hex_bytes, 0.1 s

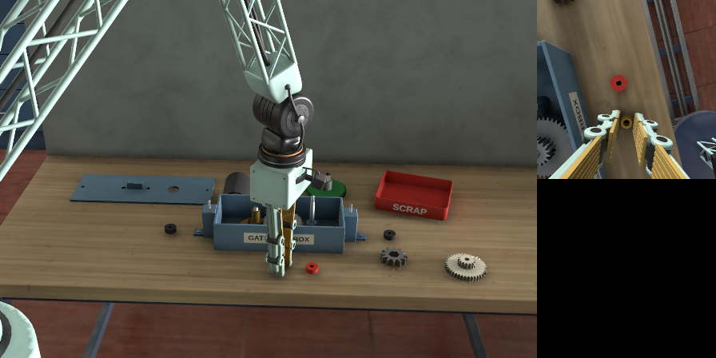R 29 858 1157, 0 100 0, -42 0 -91, 25. Base. Camera 884, 0 50 87, 100 -1 0

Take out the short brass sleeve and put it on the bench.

800800800800800800D3E800800800
